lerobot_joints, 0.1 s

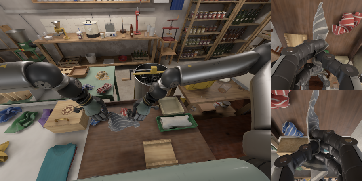R joints 108 41 -114 131 -44 4 -5, 393 -25 286, -1 48 -88, -100 -8 -3, 0, tips 0 -6 143, 23 2 144, 0 12 147, -23 2 144. L joints 118 52 -112 135 -58 15 -6, 390 124 328, -1 -34 -94, 100 -3 0, 0, tips 0 8 145, 23 4 144, 0 -9 150, -23 4 144. Torso joints 852. Base. Camera 135 -8 779, 68 -8 -73, -11 -99 0
{"right_j1.pos": 108.4, "right_j2.pos": 40.6, "right_j3.pos": -113.8, "right_j4.pos": 131.1, "right_j5.pos": -43.7, "right_j6.pos": 4.0, "right_j7.pos": -5.4, "right_grip.pos": 0, "right_thumb_x.pos": 0.0, "right_thumb_y.pos": -5.6, "right_thumb_z.pos": 142.7, "right_index_x.pos": 23.0, "right_index_y.pos": 2.0, "right_index_z.pos": 144.0, "right_middle_x.pos": 0.0, "right_middle_y.pos": 11.9, "right_middle_z.pos": 147.3, "right_ring_x.pos": -23.0, "right_ring_y.pos": 2.3, "right_ring_z.pos": 144.3, "left_j1.pos": 118.3, "left_j2.pos": 52.0, "left_j3.pos": -112.4, "left_j4.pos": 135.1, "left_j5.pos": -57.9, "left_j6.pos": 15.2, "left_j7.pos": -5.7, "left_grip.pos": 0, "left_thumb_x.pos": 0.0, "left_thumb_y.pos": 8.0, "left_thumb_z.pos": 145.1, "left_index_x.pos": 23.0, "left_index_y.pos": 4.0, "left_index_z.pos": 144.2, "left_middle_x.pos": 0.0, "left_middle_y.pos": -9.0, "left_middle_z.pos": 149.6, "left_ring_x.pos": -23.0, "left_ring_y.pos": 4.3, "left_ring_z.pos": 144.2, "t1.pos": 852.3, "forward.pos": 0.0, "left.pos": 0.0, "turn_left.pos": 0.0}

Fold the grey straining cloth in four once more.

{"right_j1.pos": 104.4, "right_j2.pos": 44.1, "right_j3.pos": -114.7, "right_j4.pos": 131.1, "right_j5.pos": -39.8, "right_j6.pos": 2.1, "right_j7.pos": -7.3, "right_grip.pos": 0, "right_thumb_x.pos": 0.0, "right_thumb_y.pos": 1.6, "right_thumb_z.pos": 139.1, "right_index_x.pos": 23.0, "right_index_y.pos": 2.1, "right_index_z.pos": 143.6, "right_middle_x.pos": 0.0, "right_middle_y.pos": 2.2, "right_middle_z.pos": 143.9, "right_ring_x.pos": -23.0, "right_ring_y.pos": 2.2, "right_ring_z.pos": 144.1, "left_j1.pos": 121.4, "left_j2.pos": 47.4, "left_j3.pos": -110.8, "left_j4.pos": 135.1, "left_j5.pos": -62.2, "left_j6.pos": 17.1, "left_j7.pos": -0.5, "left_grip.pos": 0, "left_thumb_x.pos": 0.0, "left_thumb_y.pos": -3.6, "left_thumb_z.pos": 139.3, "left_index_x.pos": 23.0, "left_index_y.pos": 3.7, "left_index_z.pos": 143.7, "left_middle_x.pos": 0.0, "left_middle_y.pos": 5.2, "left_middle_z.pos": 143.8, "left_ring_x.pos": -23.0, "left_ring_y.pos": 4.6, "left_ring_z.pos": 144.0, "t1.pos": 852.5, "forward.pos": 0.2, "left.pos": -0.1, "turn_left.pos": 0.0}
